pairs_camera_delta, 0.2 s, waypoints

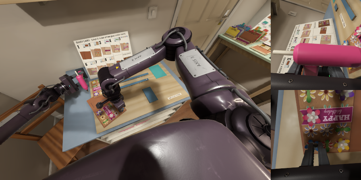R -111 116 594, 0 57 82, -68 -60 42, 9. L -358 -94 621, 59 -59 55, 8 72 69, 48. Base. Head -23 55. Camera 600, 0 -57 -82

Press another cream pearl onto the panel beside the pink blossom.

R: position x=-14 y=+19 z=-12 rotation rx=+0.0 ry=+0.4 rz=+0.8 grip=-1 | L: position x=+0 y=+0 z=-1 rotation rx=+0.1 ry=+0.0 rz=+0.0 grip=-1 | base forward=+0 left=+0 turn_left=+0.0
